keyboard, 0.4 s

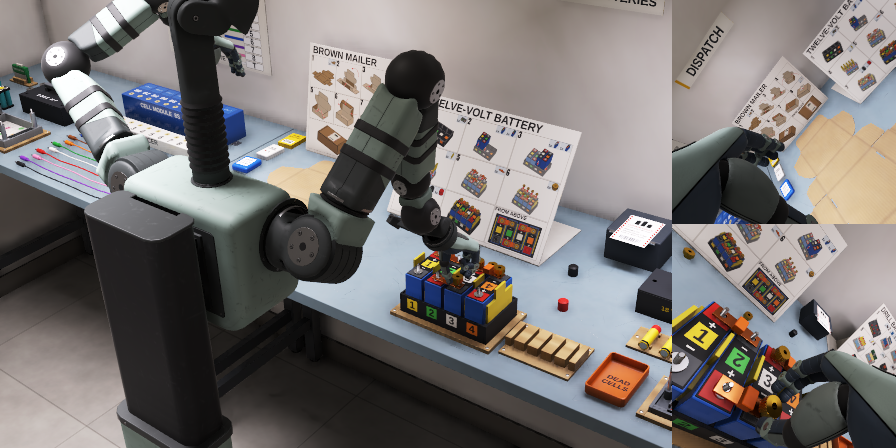R 179 959 1451, 0 100 1, 83 -1 56, 25, tips 12 20 104, 20 59 105, 5 58 105, -8 34 55. L -278 687 1843, 0 100 0, -63 0 -78, 81, tips 13 10 103, 18 -89 104, 3 -89 105, -11 -90 102. Base. Camera 1087, -3 50 87, 100 6 0

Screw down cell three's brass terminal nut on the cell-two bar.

R> q32 x1 L> s1
